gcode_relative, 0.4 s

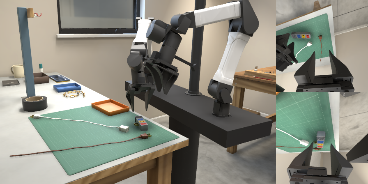R 333 102 58, 12 51 -85, -97 23 0, 56. L 318 258 178, 44 3 -90, 4 100 5, 45. Camera 783 965 398, -44 -86 -26, -89 45 1

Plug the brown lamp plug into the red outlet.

T1 G91 G1 X5.8 Y12.0 Z-34.4 A0.5 B0.7 C1.1 S56.0
